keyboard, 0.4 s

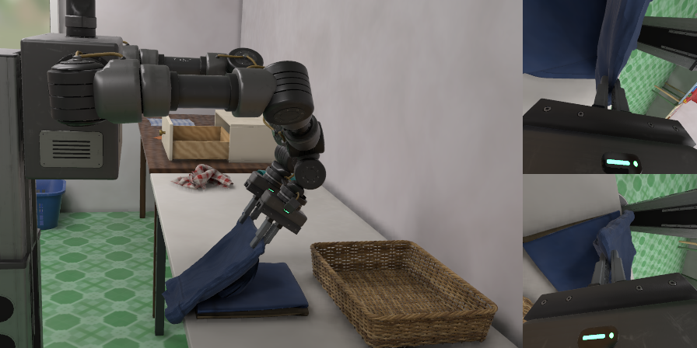R 22 504 1321, -53 84 -10, -83 -54 -15, 6. L -10 503 1492, -53 84 -10, -83 -54 -16, 8. Base. Camera 666, 1 24 97, 100 -6 0

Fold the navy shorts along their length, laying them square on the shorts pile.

R> d23 f19 w5 i1 l5 x2 L> d22 f19 w4 i1 l5 x2
